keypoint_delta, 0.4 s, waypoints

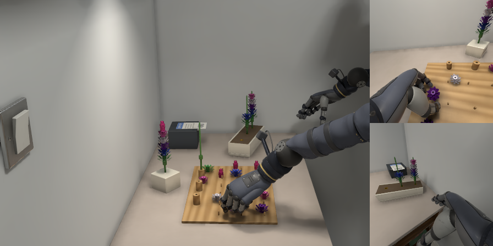R 441 548 1706, -45 86 -22, -49 -3 87, 96, tips 15 -12 123, 21 106 124, 4 106 125, -13 107 122, -28 104 102. L 111 626 1193, -16 91 39, 93 0 38, 27, tips 15 -18 124, 15 -76 125, 6 -44 74, -10 -40 66, -22 -39 60. Camera 652, -1 30 95, 100 5 0

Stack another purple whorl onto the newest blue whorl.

R500500499498500501501500502t500500500i500500500 L499500499492500497512500506t500493500i500509500m500500499r500499500l500500500
